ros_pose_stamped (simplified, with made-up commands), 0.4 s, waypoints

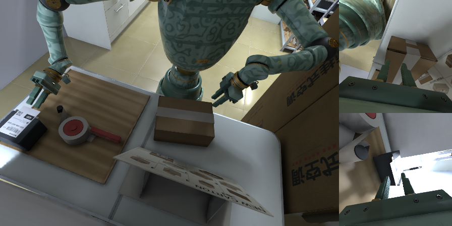R 236 -736 94, 83 -49 -27, 24 -14 96, 31. L 374 -13 161, -11 -36 -93, 96 -28 0, 31. Base. Camera 764 -374 723, -52 22 -82, 23 97 12
right_pose: {position: {x: 0.2356, y: -0.7360, z: 0.0938}, orientation: {x: 0.693, y: 0.395, z: 0.296, w: 0.525}}
right_gripper: {position: 0.0309}
left_pose: {position: {x: 0.3743, y: -0.0133, z: 0.1605}, orientation: {x: 0.786, y: 0.588, z: -0.153, w: 0.114}}
left_gripper: {position: 0.0308}
base: {forward: 0.0000, left: 0.0000, turn_left: 0.000}

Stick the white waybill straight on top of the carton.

right_pose: {position: {x: 0.2515, y: -0.7464, z: 0.0910}, orientation: {x: 0.690, y: 0.390, z: 0.296, w: 0.534}}
right_gripper: {position: 0.0259}
left_pose: {position: {x: 0.3745, y: -0.0131, z: 0.1604}, orientation: {x: 0.786, y: 0.588, z: -0.154, w: 0.113}}
base: {forward: 0.0002, left: 0.0000, turn_left: 0.000}
